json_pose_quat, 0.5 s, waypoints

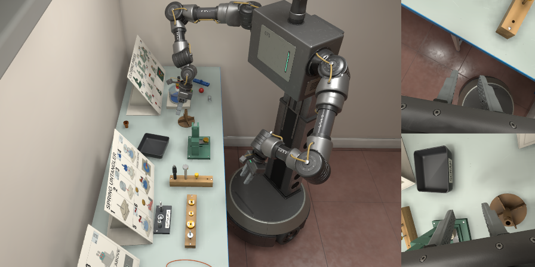R 442 -308 132, 40 13 -91, -48 -81 -33, 49. L 388 203 95, 34 -9 -94, -27 -96 0, 36. Base. Camera 1102 979 1404, -37 -60 -71, -85 52 1
{"right": {"position": [0.442, -0.308, 0.132], "rotation": [0.122, -0.936, 0.280, -0.175], "gripper": 0.049}, "left": {"position": [0.388, 0.203, 0.095], "rotation": [0.023, 0.975, -0.136, 0.177], "gripper": 0.036}, "base": [0.000, 0.000, 0.000]}

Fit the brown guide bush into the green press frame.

{"right": {"position": [0.567, -0.373, 0.112], "rotation": [0.045, -0.966, 0.182, -0.180], "gripper": 0.052}, "left": {"position": [0.389, 0.204, 0.094], "rotation": [0.024, 0.974, -0.139, 0.180]}}
